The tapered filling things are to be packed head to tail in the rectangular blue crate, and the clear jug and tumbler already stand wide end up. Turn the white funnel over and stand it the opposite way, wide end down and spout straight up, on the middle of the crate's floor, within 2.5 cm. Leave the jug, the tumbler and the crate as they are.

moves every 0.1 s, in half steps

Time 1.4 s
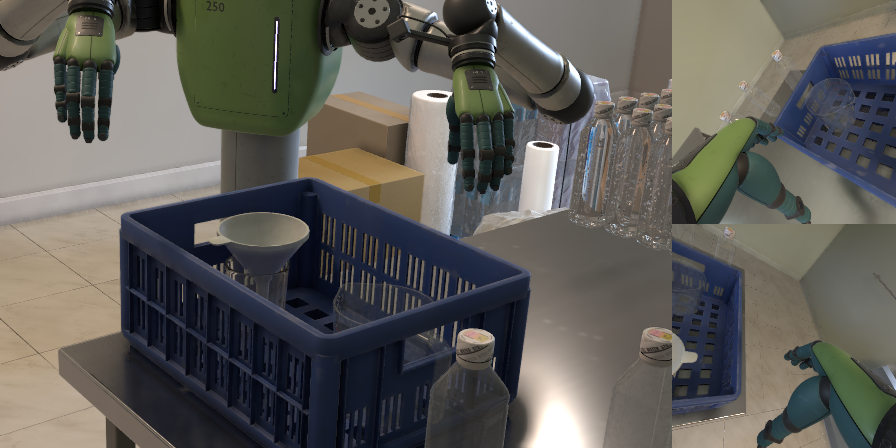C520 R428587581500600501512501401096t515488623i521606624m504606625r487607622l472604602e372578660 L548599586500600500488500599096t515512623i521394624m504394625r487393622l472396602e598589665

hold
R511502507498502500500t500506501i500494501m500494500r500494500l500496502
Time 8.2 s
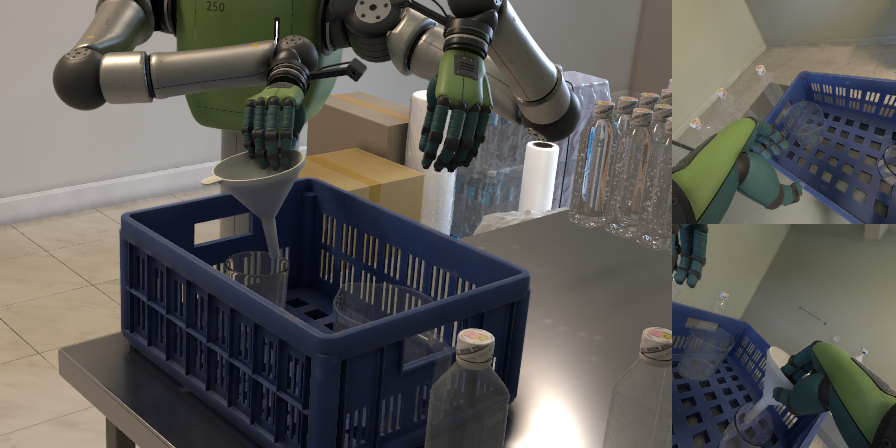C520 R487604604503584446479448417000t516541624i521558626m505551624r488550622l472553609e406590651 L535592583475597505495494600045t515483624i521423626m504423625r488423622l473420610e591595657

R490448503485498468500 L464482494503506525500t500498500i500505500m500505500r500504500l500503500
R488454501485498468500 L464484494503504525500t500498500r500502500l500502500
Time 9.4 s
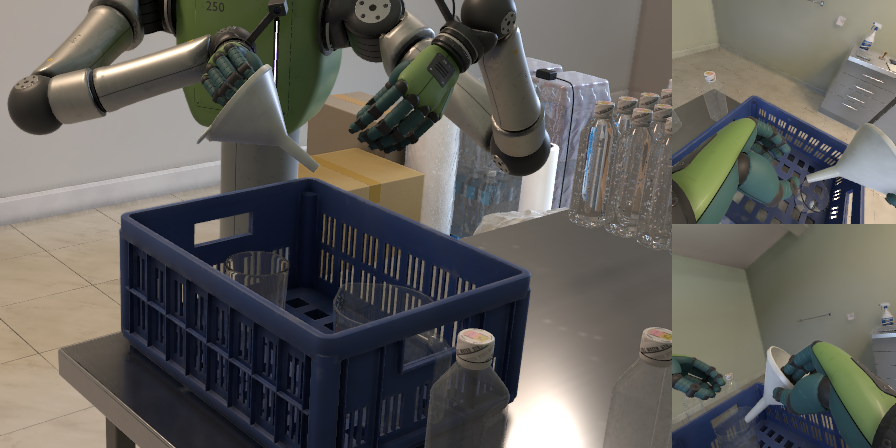C520 R479581604556540428446451431000t516541624i521558625m505551624r488550622l473553609e385605660 L512583581428568518513488598035t515478624i521428626m504428625r488427622l473425609e579608650

R478492502485496468500e477538528 L476496499505506525500
R476494501485498468500e479540530 L476498499503506525500
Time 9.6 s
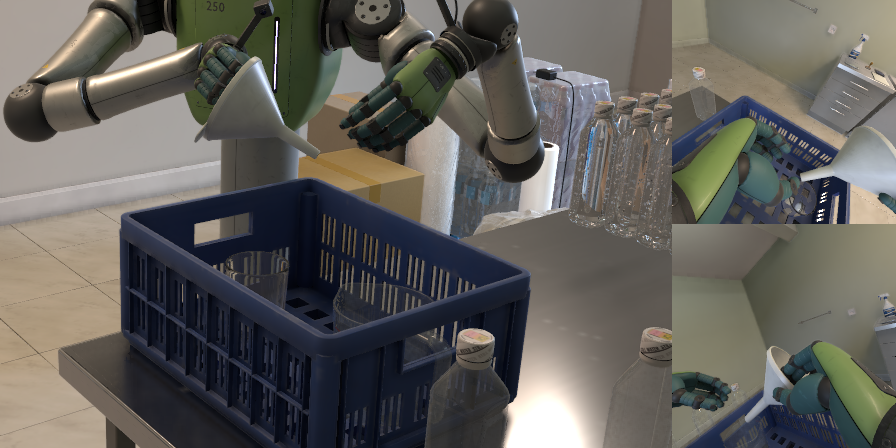C520 R477580604562529427441455433000t516541624i521558625m505551624r488550622l473553609e383609663 L510582581423560521516487598035t515478624i521428626m504428625r488427622l473425609e577611650

R476496501485498468500e482540532 L480500500503504525500
R474498499484496466500e482542534 L482500502503504525500
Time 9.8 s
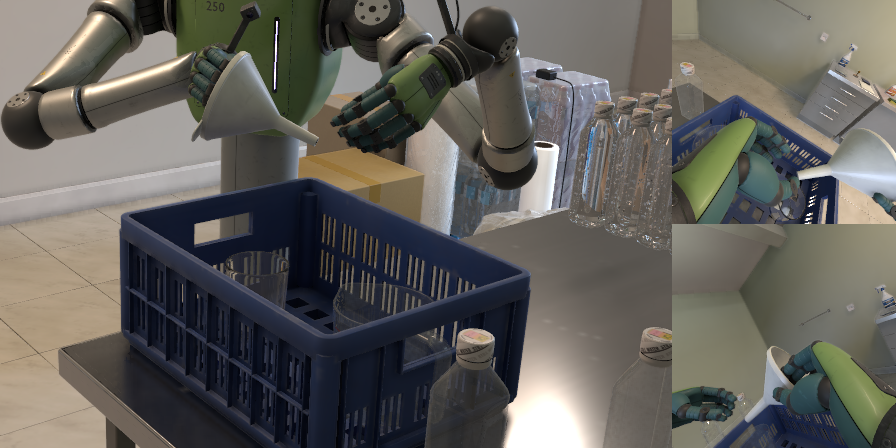C520 R474579604565517426437458435000t516541624i521558625m505551624r488550621l473553609e381613667 L507582581418553523519487597035t515478624i521428626m504428625r488427622l473425609e575614650

R472500499484496466500e484542536 L480500502503506527500
R474504501485496468500e488540535 L482500502503506525500
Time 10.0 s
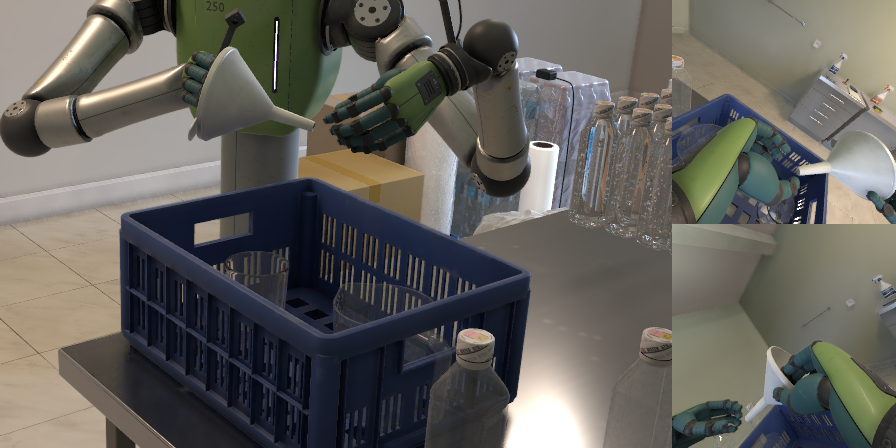C520 R471579604568504426433463436000t516541624i521558625m505551624r488550621l473553609e379618670 L505581582414544525522488597035t515478624i521428626m504428625r488427622l473425609e572618651

R474506501487496470500 L486502502504504521500
R476506499489498475500 L488502503504504517500
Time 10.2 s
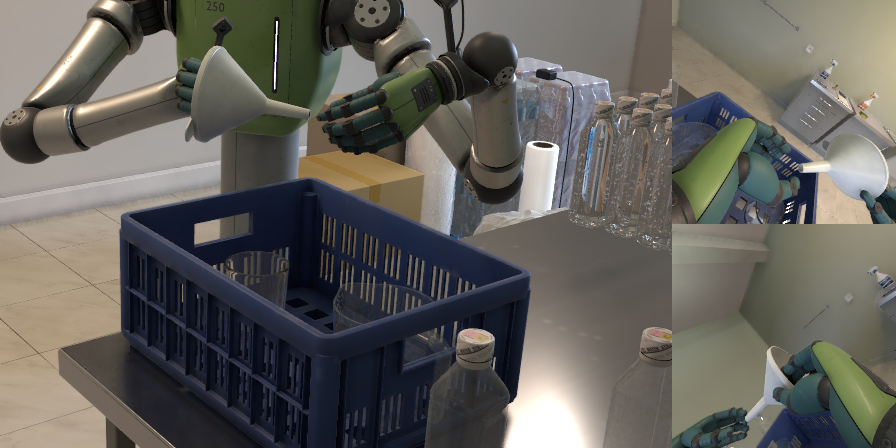C520 R468579604569493427430468437000t516541624i521558625m505551624r488550622l473553609e378622674 L503581582411537527525489596035t515478624i521428626m504428625r488427622l473425609e570621651

R480504500490498481500e505536531 L492502501503504512500
R488504499493498487500 L496502500501502508500
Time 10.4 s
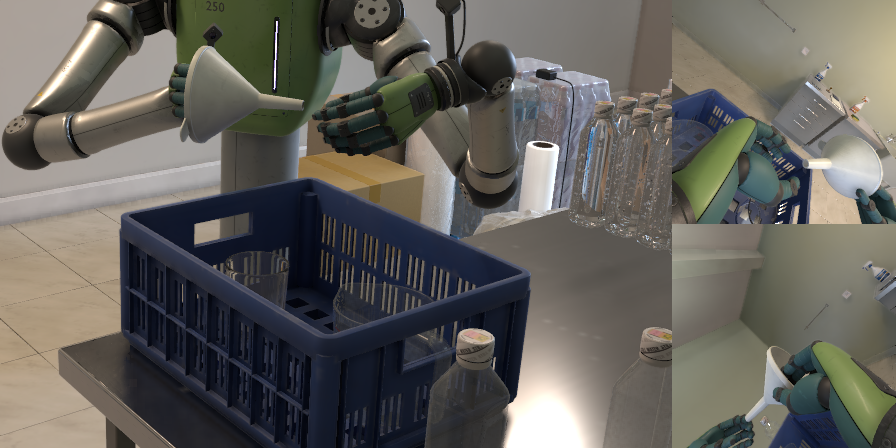C520 R466579604568485428428471437000t516541624i521558625m505551624r488550622l473553609e378626678 L502581582410532529527489596035t515478624i521428626m504428625r488427622l473425609e569623651

L498500500
hold
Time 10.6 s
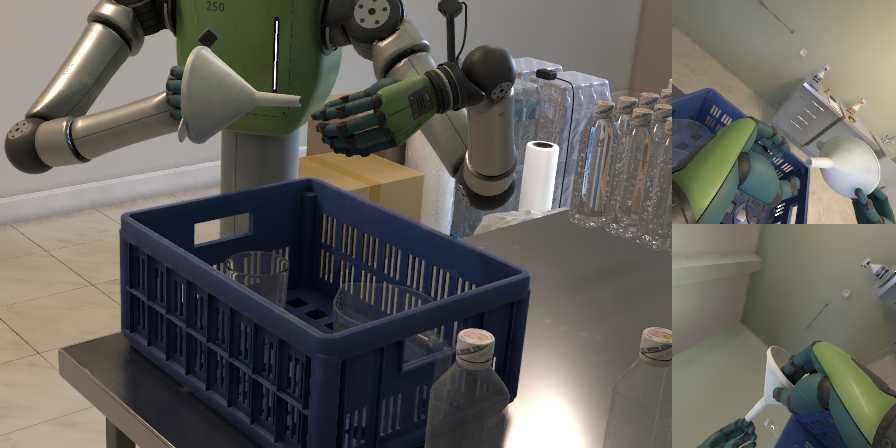C520 R466579604568483429427472437000t516541624i521558625m505551624r488550621l473553609e378627679 L502581582409531529527490596035t515478624i521428626m504428625r488427622l473425609e568623652

Rt498518493m500499500l499499500
hold
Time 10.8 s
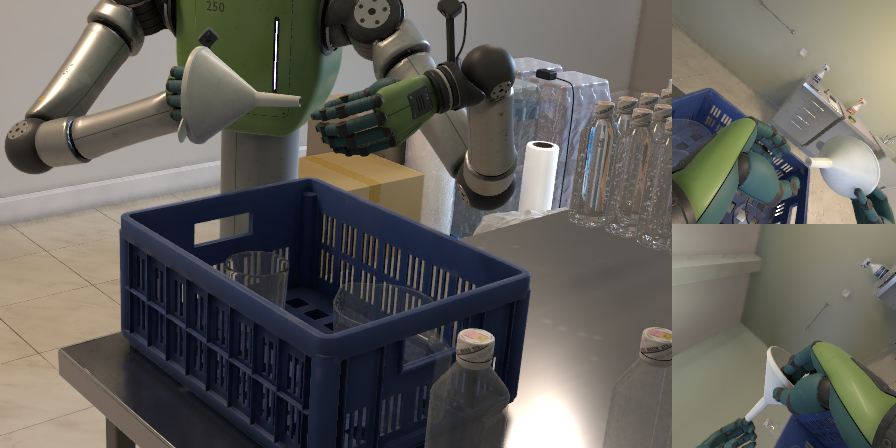C520 R466579604568483429427472437000t516541624i521558625m505551624r488550622l473553609e378627679 L502581582409531529527490596035t515478624i521428626m504428625r488427622l473425609e568623652

L492496503
L477490507498498498500
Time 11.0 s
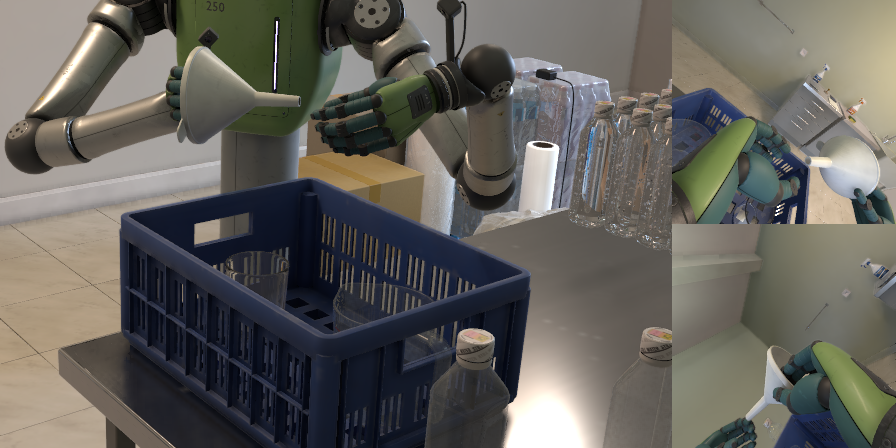C520 R466579604568483429427472437000t516541624i521558625m505552625r488550622l472553610e378627679 L501581583409531529527490596035t515478624i521428626m504428625r488427622l473425609e568623651

L463488510499494494500
L458486511497492492500
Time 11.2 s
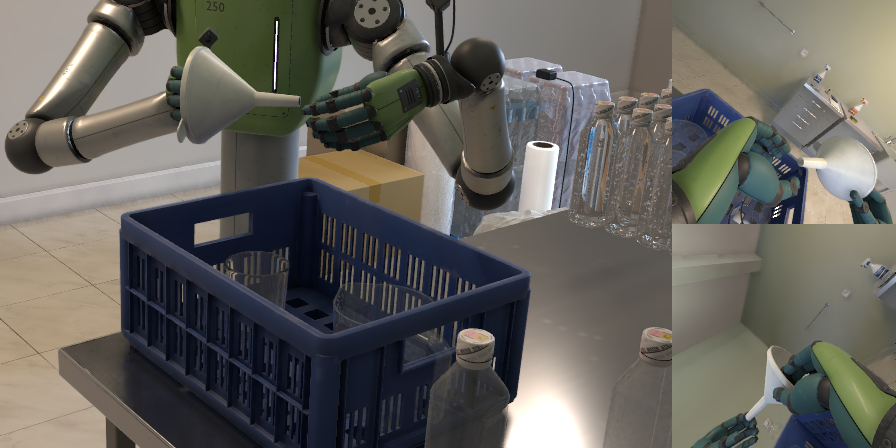C520 R466579604568483429427472437000t516541624i521558625m505552625r488550622l472553610e378627679 L497579584409533527525490596035t515478624i521428626m504428625r488427622l473425609e568623651

L456488513497494492500
L456492511
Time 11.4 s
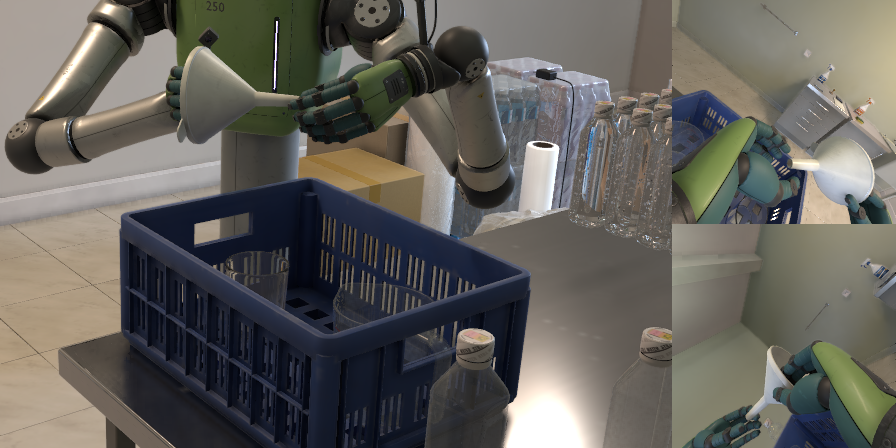C520 R466579604568483429427472437000t516541624i521558625m505552625r488550622l472553610e378627679 L493578585410536524522490597035t515478624i521428626m504428625r488427622l473425609e567622649

L457496509500498498500
L463500508
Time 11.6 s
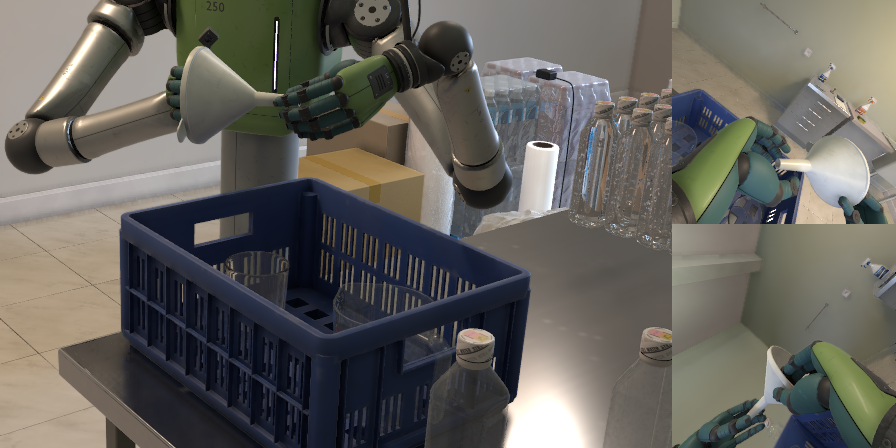C520 R466579604568483429427472437000t516541624i521558625m505552625r488550622l472553610e378627679 L488578586410537524522490597035t515478624i521428626m504428625r488427622l473425609e566622648

Rl501499499 L475500507
hold
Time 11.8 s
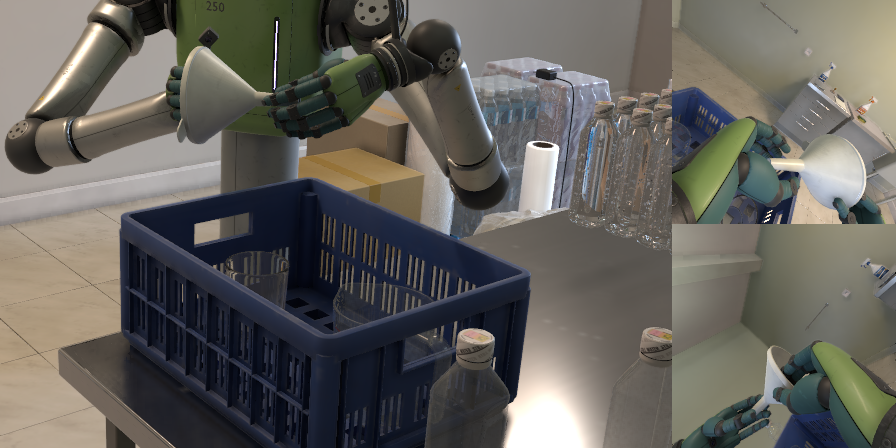C520 R466579604568483429427472437000t516541624i521558625m505552625r488550622l473552609e378627679 L485578587410537524521490597035t515478624i521428626m504428625r488427622l473425609e565622647

hold
Li500503499r500501500
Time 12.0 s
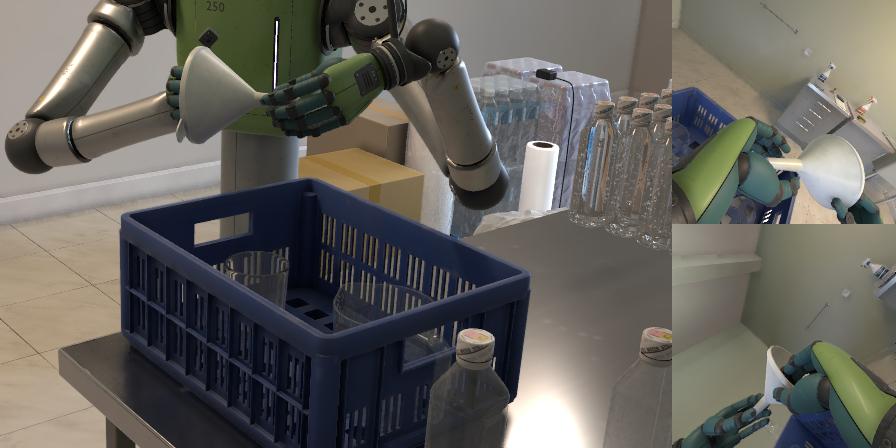C520 R466579604568483429427472437000t516541624i521558625m505552625r488550622l473552609e378627679 L485578587410537524521490597035t515478624i521428626m504428625r488427622l473425609e565622647

L500498500t500495500i500507499m500505500r500505500l500504500
L500494500i500506500r500505500
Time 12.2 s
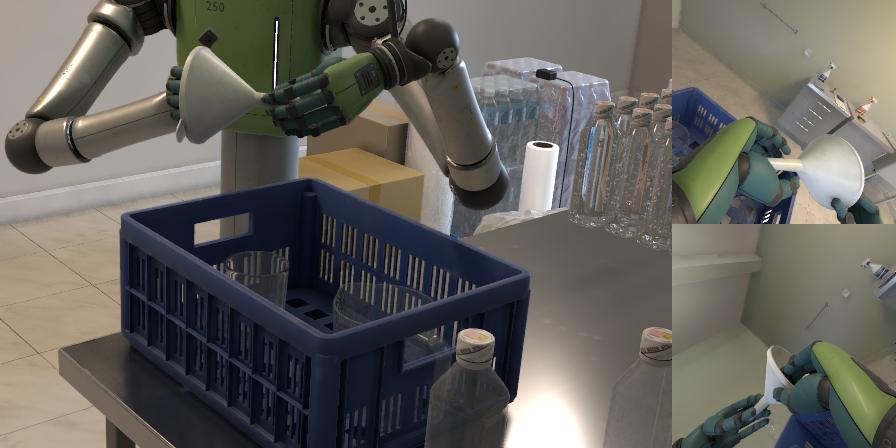C520 R466579604568483429427472437000t516541624i521558625m505552625r488550622l473552609e378627679 L485577587410537524521490597029t515475624i521433625m504430625r488430622l472427609e565622647

L500494500i500504500m500505500r500505500l500505500
L500496500t500496500i500504500m500505500r500505500l500505500
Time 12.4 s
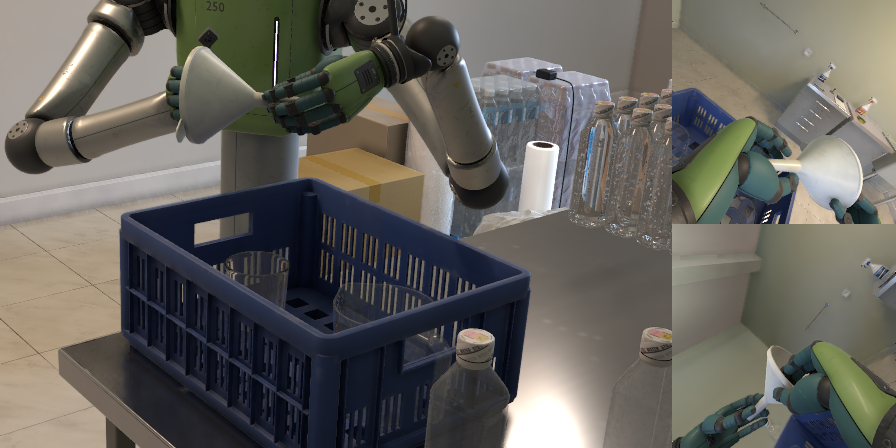C520 R466579604568483429427472437000t516541624i521558625m505552625r488550622l473552609e378627679 L485577587410537524521490597024t515473624i521435625m504433625r488433622l472430609e565622647

Lt500496500i500505500m500505500r500505500l500505500
Lt500496500i500505500m500505500r500505500l500505500
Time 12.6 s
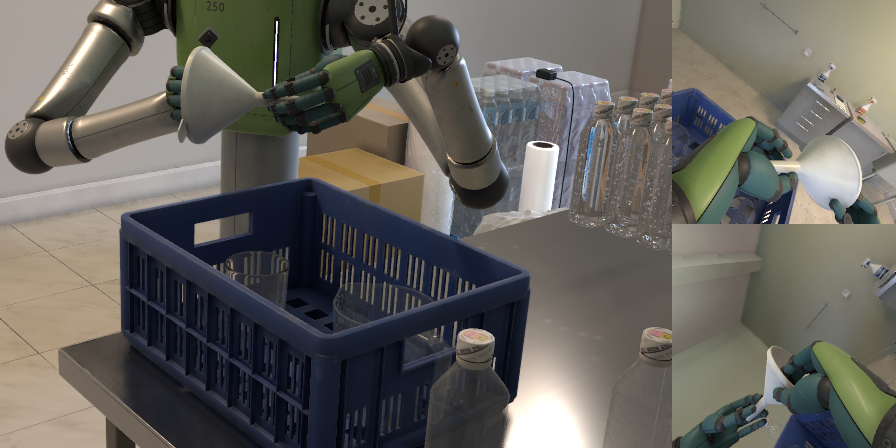C520 R466579604568483429427472437000t516541624i521558625m505552625r488550621l473552609e378627679 L485577587410537524521490597018t515470624i521438625m504436625r488437622l472433609e565621647

Rt497518493m500498499r500499499l499500500 Lt500496500i500505500m500499500r500505500l500506500
Lt500496500i500505500m500499500r500505500l500506500
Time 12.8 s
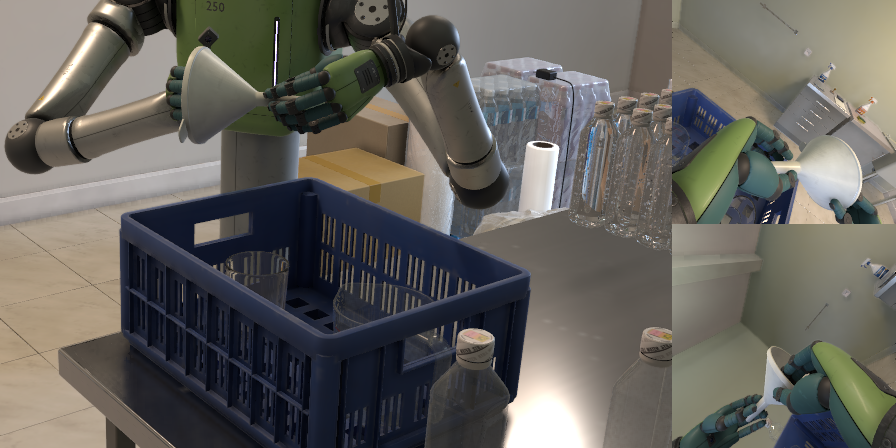C520 R466579604568483429427472437000t516541625i521558625m505552625r488550621l473553609e378627679 L485577587410537524521490597015t515468624i521441625m504436626r488440622l472437609e565621647

R500500500 Lt500496500i500505500r500505500l500506500
Lt500496500i500506500r500505500l500506500
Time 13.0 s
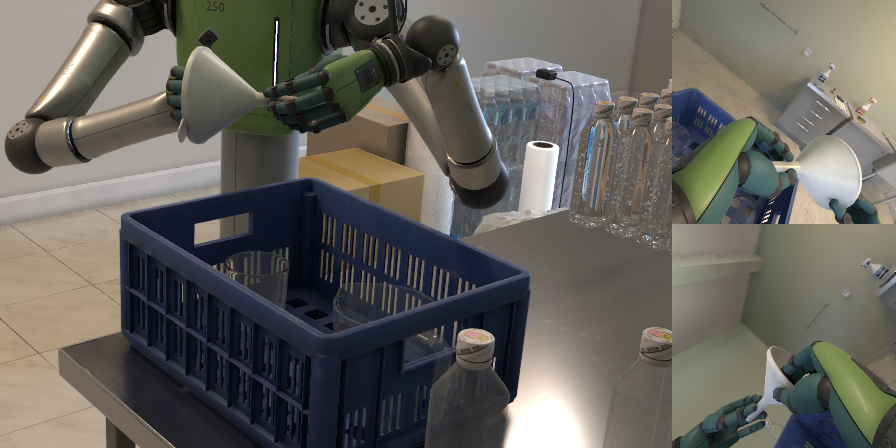C520 R466579604568483429427472437000t515541625i521558625m504552625r488551621l473553609e378627679 L485576587410537524521490597012t515466624i521443626m504435625r488443622l472441609e565621647

Lt500496500i500501500r500505500l500506500
Lt500499499i500502499r500502500l500502500
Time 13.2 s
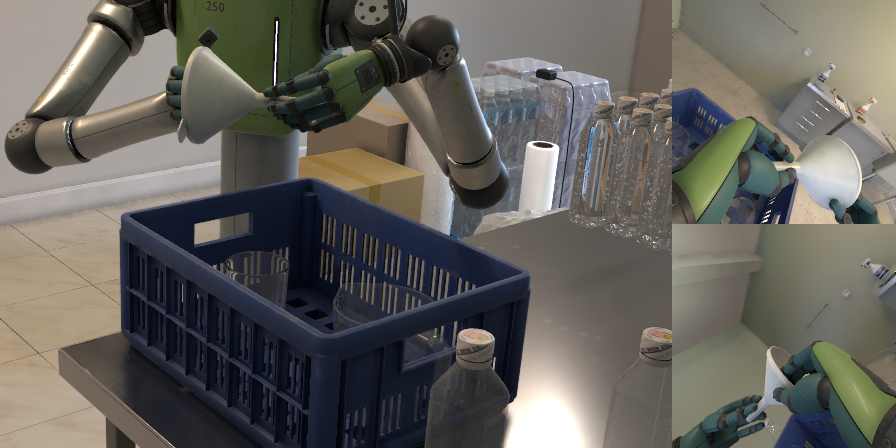C520 R466579604568483429427472437000t515541625i521558625m504552625r488551621l473553609e378627679 L485576587410537524521490597010t515465625i521444626m504435626r488446622l472445609e565621647

Lt500494498i500504498m500502499
Lt501490497i499507498m500504499
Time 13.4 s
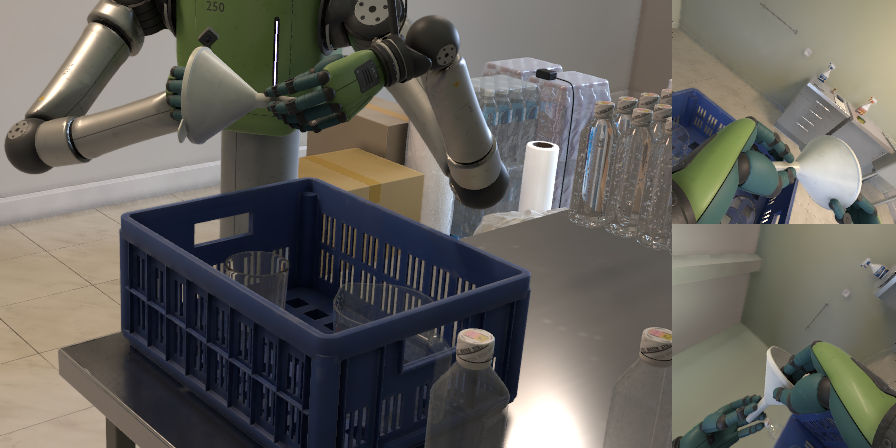C520 R466579604568483429427472437000t515541625i521558625m504552625r488551621l473553609e378627679 L485576587410537524521490597008t516464624i521446625m504436625r488446622l472444609e565621647

Lt500493498i499505498m500503499
Lt500493498m500504499
Lt500492497i500504498m500505498
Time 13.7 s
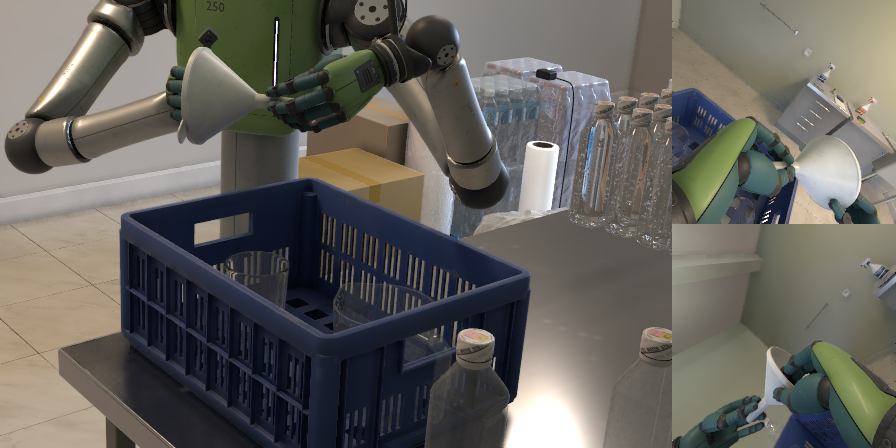C520 R466579604568483429427472437000t515541625i521558625m504552625r488551621l473553609e378627679 L485576587410537524521490597005t516462623i521448624m504436625r488446622l472444609e565621647

Lt500493498i500503499m500504499
Lt500498500i500501500m500501500
Lt500501500i500499500m500499500
Lt500502500i500498500m500499500r500498500l500498500
Lt500502500i500497500m500498500r500497500l500497500
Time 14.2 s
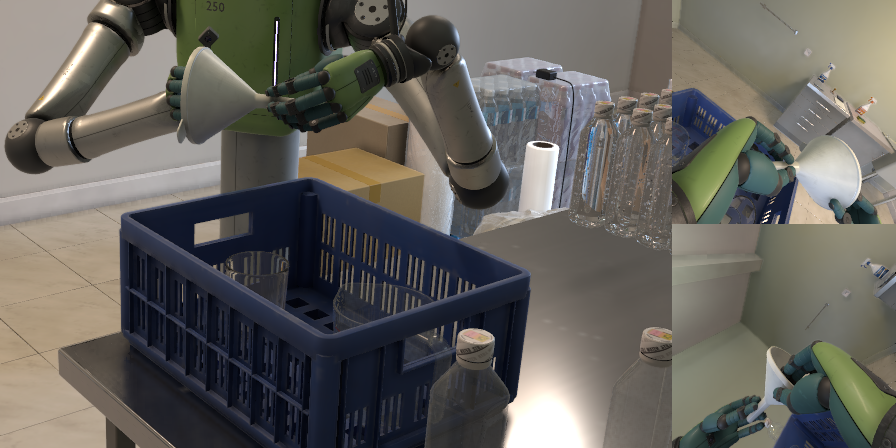C520 R466579604568483429427472437000t515541625i521558625m504552625r488551621l473553609e378627679 L485576587410537524521490597008t516463624i521447624m503434626r488445622l472444609e565621647

Rt498518492r500499500l500499500 Lt500503500i500497500m500497500r500497500l500496500
Lt500506500i500492500m500495499r500493500l500493500
